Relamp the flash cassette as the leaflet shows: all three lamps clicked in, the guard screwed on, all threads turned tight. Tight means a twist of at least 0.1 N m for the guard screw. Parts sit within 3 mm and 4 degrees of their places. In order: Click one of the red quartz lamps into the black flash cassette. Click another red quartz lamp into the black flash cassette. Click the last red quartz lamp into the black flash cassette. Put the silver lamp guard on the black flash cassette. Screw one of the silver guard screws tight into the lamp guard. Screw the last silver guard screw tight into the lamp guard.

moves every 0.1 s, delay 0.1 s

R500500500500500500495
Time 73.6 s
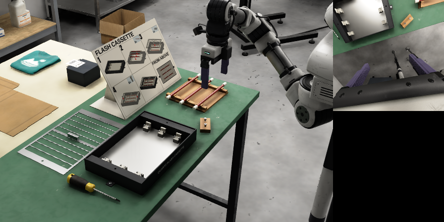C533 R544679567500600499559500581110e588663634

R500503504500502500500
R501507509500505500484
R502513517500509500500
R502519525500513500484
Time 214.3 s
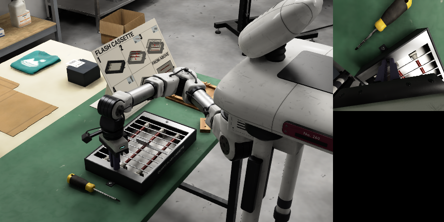C533 R463745537500600500451500587009e520702606

R500500500500548501500
R499500500500549500500
R499500500500549500500
R499500500500549500500
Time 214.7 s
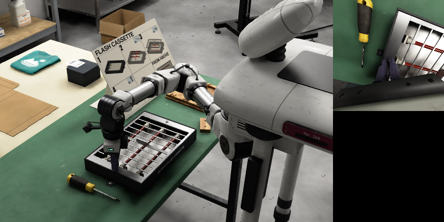C533 R463745537500600500512500599009e521698606

R499500500500549500500
R499500500500549500500
R499500500500549501500
R499500500501549501500
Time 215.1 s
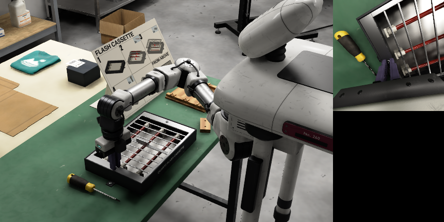C533 R463745537500600500581500558009e523692605

R499500501500549500500
R500500501500549500500
R500500501500549500500
R500501500500549500500
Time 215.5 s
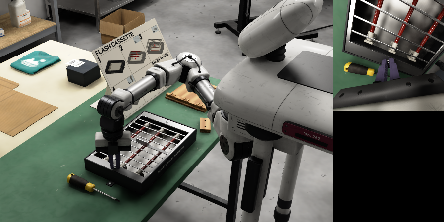C533 R463745537500600499599500488009e524686604

R500501500500549500500
R500501501500546500510
R500500501500529500506
hold
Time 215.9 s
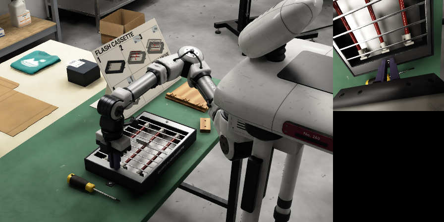C533 R463745537500600499574500433009e525681603

hold
R500500500
hold
hold
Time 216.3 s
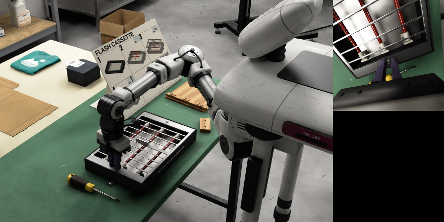C533 R463745537500600499574500432015e525680603

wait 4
R500498500
R501496500500500500485
hold
hold
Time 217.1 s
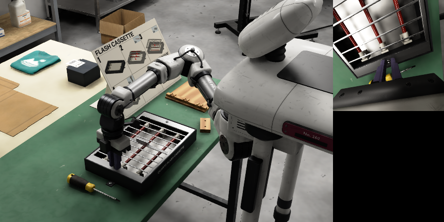C533 R463744537500600499574500433006e525680603

hold
hold
R500502500
R500505500
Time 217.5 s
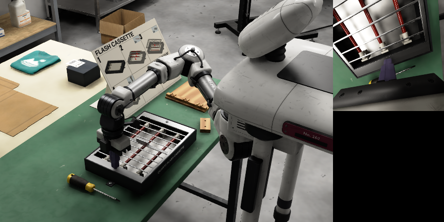C533 R463745537500600499574500433000e525680603

R500507500
R500511500
R500515500
R500518500500503499500e496510501
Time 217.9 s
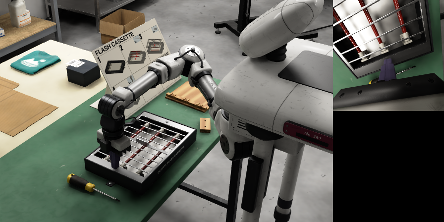C533 R463745537499600500574501433000e525680603

R500519500500518499500
R500519500500534499500
R500519500499542499500
R500519500499541499500e497512503
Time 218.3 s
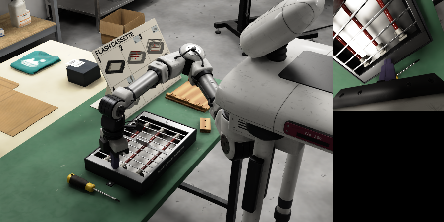C533 R463745537498600500541501409000e526677602

R500519500499526498500e495520505
R500518500499510498500e496514503
R500515500
R500510500
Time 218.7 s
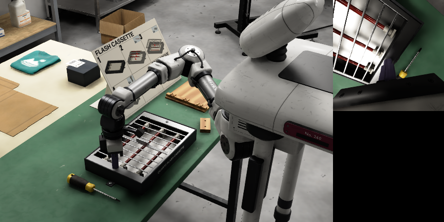C533 R463745537499600500519500402000e525681603

R500506500
R500502500
R500500499
R500497499500500500520
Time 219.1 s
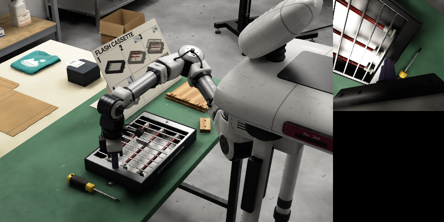C533 R463745537500600500518500402000e525680603

hold
hold
hold
hold
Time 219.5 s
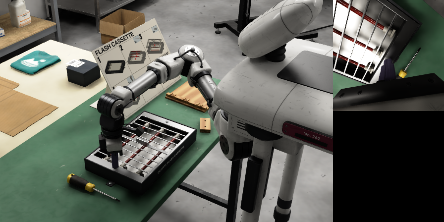C533 R463744537500600500518500402009e525680603

hold
hold
hold
R500492500
R500482500500500500515
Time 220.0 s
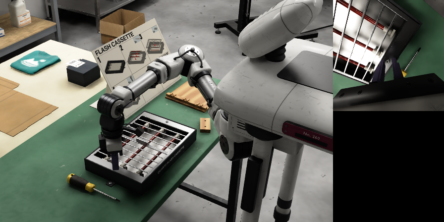C533 R464744537500600500518500402020e525679603

R502469500e502498500
R506461499500500500532e502501501
R516460497e508494501
R528462494500500500540e515487501
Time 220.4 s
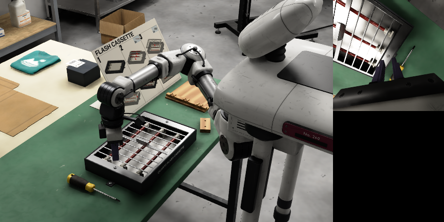C533 R465729537500600499518499402031e528677603

R533467493501500500527
R530474494500500500517
R522482495500500499500
R513489497
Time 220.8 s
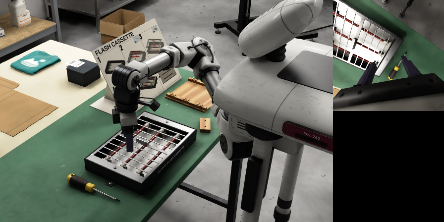C533 R478716534499600500518500402070e535672604

R506495499
R502499500
hold
hold
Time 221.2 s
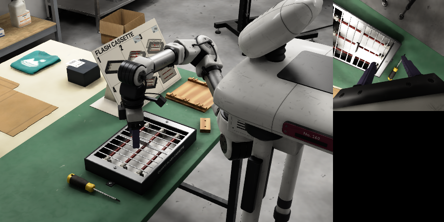C533 R480714534500600500518500402070e535671604

hold
hold
R499500499
hold
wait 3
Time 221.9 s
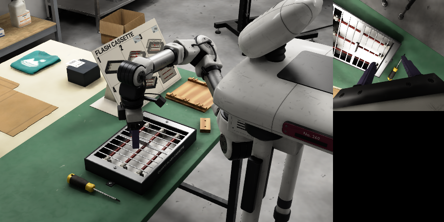C533 R480714533500600500519500402070e535671603

hold
hold
hold
hold
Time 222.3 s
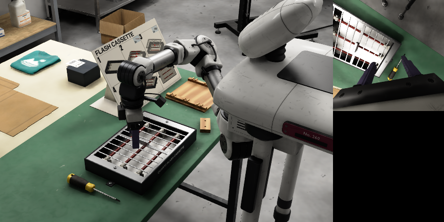C533 R480714533500600500518500402070e535671603

hold
hold
hold
hold
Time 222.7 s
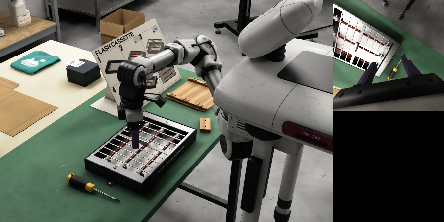C533 R480714533500600500518500402070e535671603

done
